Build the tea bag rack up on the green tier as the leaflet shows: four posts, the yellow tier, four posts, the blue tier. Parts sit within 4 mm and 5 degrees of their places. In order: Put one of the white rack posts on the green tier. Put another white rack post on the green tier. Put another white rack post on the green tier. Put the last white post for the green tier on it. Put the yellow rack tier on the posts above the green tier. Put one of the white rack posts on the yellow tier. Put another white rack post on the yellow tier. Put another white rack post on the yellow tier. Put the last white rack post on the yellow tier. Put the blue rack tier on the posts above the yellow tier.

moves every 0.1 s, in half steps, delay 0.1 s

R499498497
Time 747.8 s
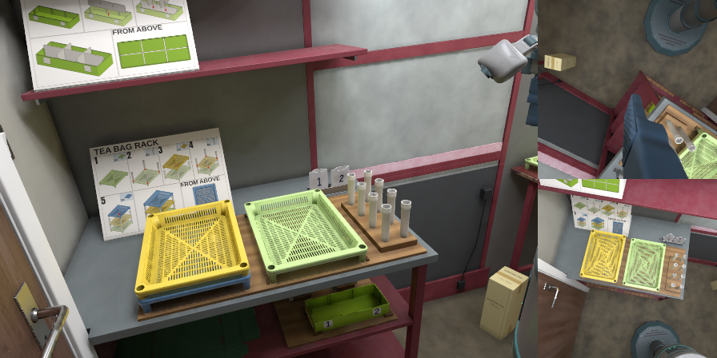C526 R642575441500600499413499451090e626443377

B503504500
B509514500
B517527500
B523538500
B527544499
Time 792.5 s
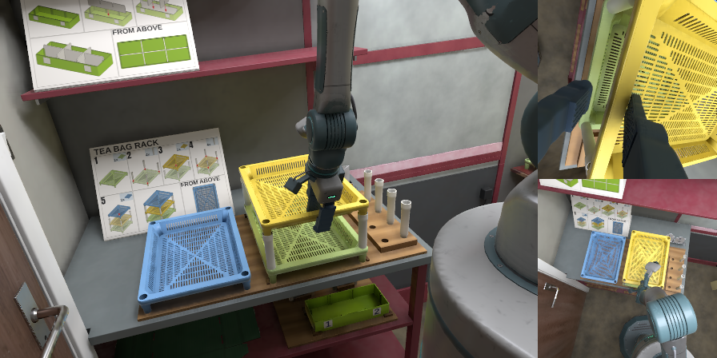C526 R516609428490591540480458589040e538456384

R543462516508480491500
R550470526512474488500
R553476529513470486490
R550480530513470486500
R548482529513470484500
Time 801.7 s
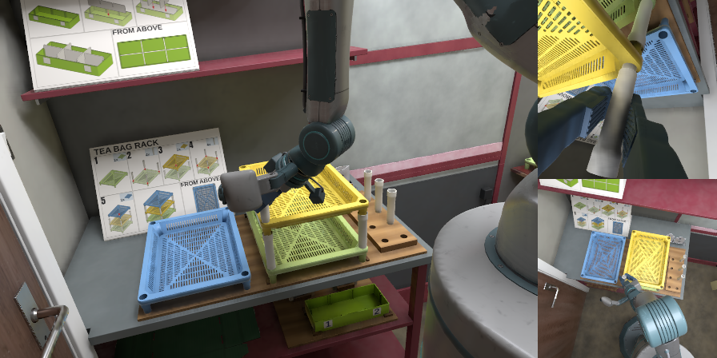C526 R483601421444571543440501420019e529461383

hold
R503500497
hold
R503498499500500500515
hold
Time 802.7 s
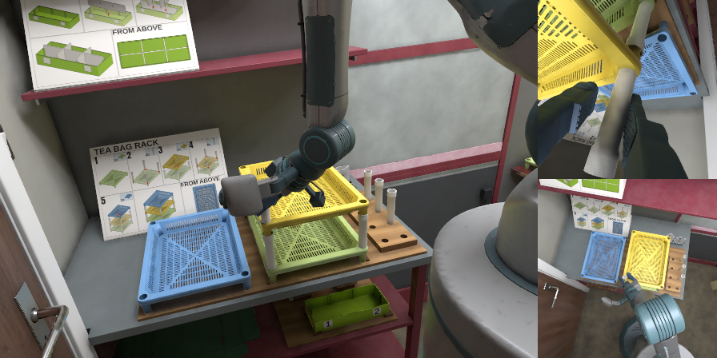C526 R484600420444571543440501420034e530460382

R536472472498500499500
R543490475495498496500
R558512492493498495500
R571524511493498495496
R582522533494500498500
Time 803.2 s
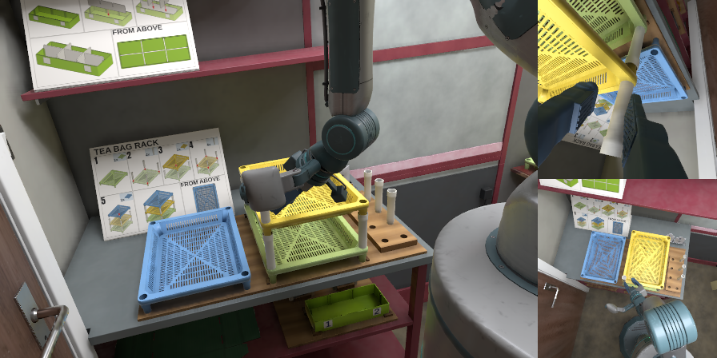C526 R497600416446574539441499419034e538457385

R586512552497500501500
R586502563502500505500
R582496568504498506500
R577494570507496505500
R576494572508496506500
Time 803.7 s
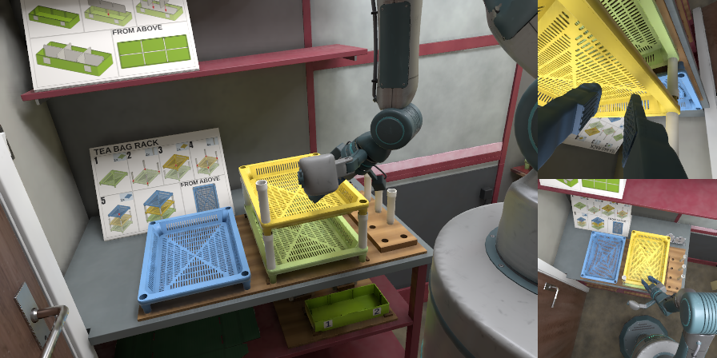C526 R519601433442571539443498418030e559460400

R578496568511494505500
R581500565511492505500
R583506561512492503500
R585512556510492502500
R587520546509492499500
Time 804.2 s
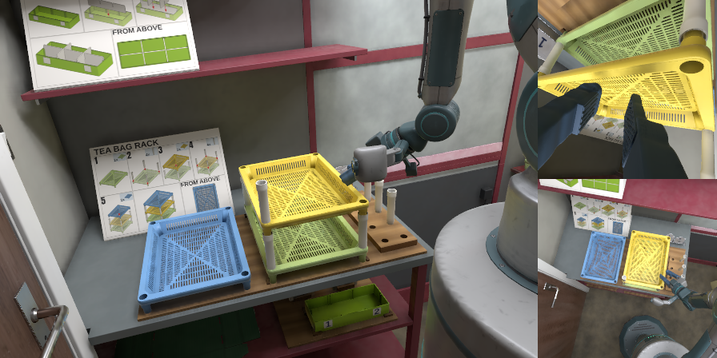C526 R541603451435564540450503414030e583467410

R590528538507494499500
R590536528504500500500
R589544516500506500500
R587552505496512500500
R586558497493518501500
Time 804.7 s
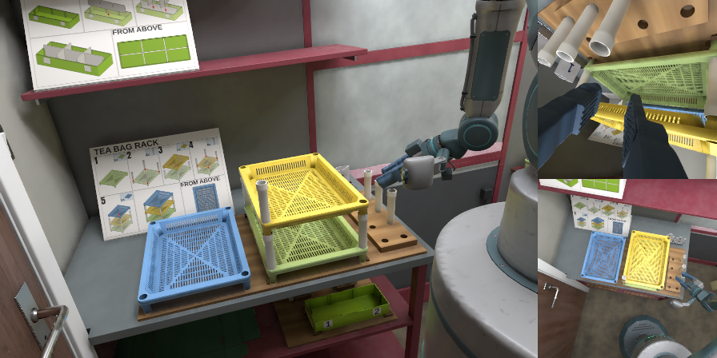C526 R566614458435563542449504414030e604479415

R576556491493520501500
R562548487493518501500
R534528491
R510508496498504499500
hold
